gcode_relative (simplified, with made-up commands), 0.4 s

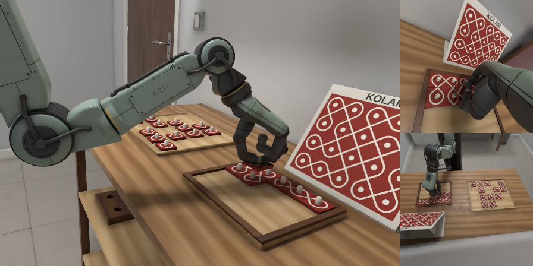R 565 -252 63, 1 1 -100, 73 -69 0, 0, tips 23 43 128, 25 69 130, 8 54 76, -13 51 67. Base. Camera 13 -619 340, 66 68 -31, 73 -68 7

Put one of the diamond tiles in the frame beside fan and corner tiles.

G91 G1 X-8.0 Y-30.1 Z-16.3 A0.1 B0.1 C-4.8 S0.0
